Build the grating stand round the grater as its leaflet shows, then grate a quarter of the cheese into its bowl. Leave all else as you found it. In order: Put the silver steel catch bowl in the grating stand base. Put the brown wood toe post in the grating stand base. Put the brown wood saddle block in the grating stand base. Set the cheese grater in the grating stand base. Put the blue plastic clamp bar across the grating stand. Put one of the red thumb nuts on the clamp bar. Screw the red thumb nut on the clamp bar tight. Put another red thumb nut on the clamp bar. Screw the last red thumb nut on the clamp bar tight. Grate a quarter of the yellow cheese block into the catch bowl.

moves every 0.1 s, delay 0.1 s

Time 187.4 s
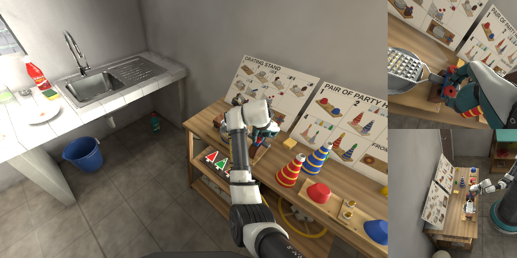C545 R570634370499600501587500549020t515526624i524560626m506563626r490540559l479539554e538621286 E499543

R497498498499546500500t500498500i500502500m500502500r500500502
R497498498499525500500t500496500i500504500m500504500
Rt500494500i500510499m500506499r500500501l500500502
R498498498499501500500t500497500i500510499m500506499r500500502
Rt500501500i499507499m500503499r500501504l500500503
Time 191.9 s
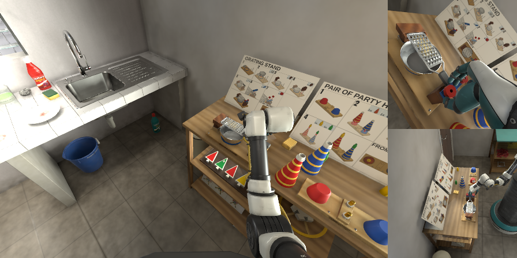C545 R569634370501600500522500598034t515522624i523571625m506571625r490540565l478539559e552627280 E499543

R499498499500442501500m500496500
R500498499499442501500t500501500i500495500m500496500
R500497499499442501500t500498500i500495500m500496500
R500497500500450501500i500495500m500496500
R500497499500486501500i500495500m500496500
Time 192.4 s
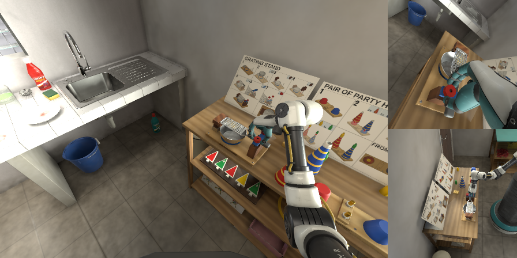C545 R569635370501600500430501572027t515524624i523565625m506566625r490540566l478539559e573618285 E499543

R499498499500527501500i501500500m500496500
R499498497500552501500m500496500
R499498498500558500500t500502500i500498500m500499500
R500499499500558500500t500509499i499494499m500496498r500500499l501500499
R500500500500557500500t501517496i498490497m499491496r500500497l501500497
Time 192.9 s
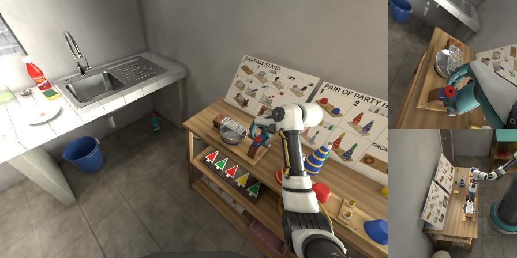C545 R569634370500600500460500591026t515522624i524563626m507564626r490540566l478539559e569623280 E499543

R500500499500558499500t502520494i498489496m499489495
R500499499499558499500t503519495r500500497l501500497
R499499498499558499500t503519495i498488496m500489496r500500497
R499499498499558499500l500500498
R498499498499559499500r500500497l500500498
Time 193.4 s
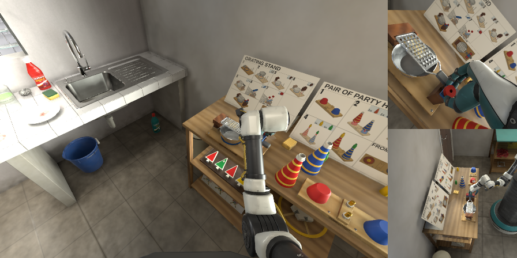C545 R569634370499600501553500585021t515526624i525562625m506563625r490540562l479539555e545626281 E499543

R498499499499558499500t502514497i498491498m499492497
R497499499499558500500t501505499i499497499m500497499r500500501l501500500
R497499499499554500500t500499500i500501500m500501500l500500501
R497499498499536500500t500497500i500503500m500503500
Rt501495500i500505500m500504500l500500501
